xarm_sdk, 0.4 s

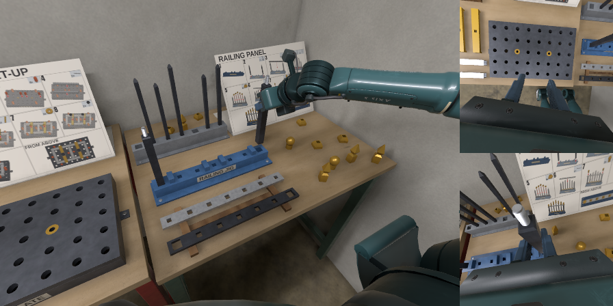R 557 -371 205, 77 0 -64, 0 -100 -1, 20. L 387 272 313, 33 -6 -94, -17 -99 0, 45. Base. Head -27 41. Camera 105 -38 508, 67 -34 -66, -45 -89 0
right.set_servo_cartesian([557.3, -370.6, 204.5, -179.1, -50.5, -0.9])
right.set_gripper_position(153)
left.set_servo_cartesian([387.2, 272.1, 312.9, -179.9, -19.7, -9.9])
left.set_gripper_position(349)
base.move(0.0, 0.0, 0.0)
head.move(-26.5, 41.2)

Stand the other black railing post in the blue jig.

right.set_servo_cartesian([557.4, -371.1, 186.4, -179.9, -50.2, -0.3])
right.set_gripper_position(1)
left.set_servo_cartesian([386.9, 272.6, 312.9, -179.9, -19.8, -9.9])
